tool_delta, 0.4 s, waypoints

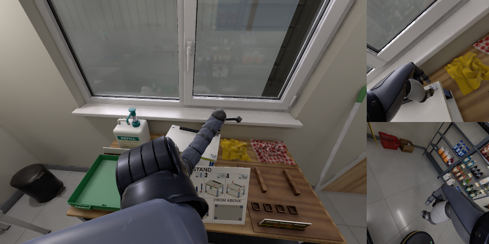R 544 489 -20, 0 100 -1, 43 -1 -90, 7, tips 15 31 125, 16 62 125, 6 44 75, -9 41 66, -21 39 59. L 219 597 639, 7 100 -1, -16 0 -99, 6, tips 15 -32 124, 16 -62 126, 6 -44 74, -10 -40 66, -21 -39 59. Base. Head 72 39. Camera 830, 0 63 78, 100 0 0

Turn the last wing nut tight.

R500500500500500500501t500500500i500500500m500500500r500500499l500500500 L500501501513511391501t500500500i500500500m500500500r500500500l500500499 B500500500 E499500
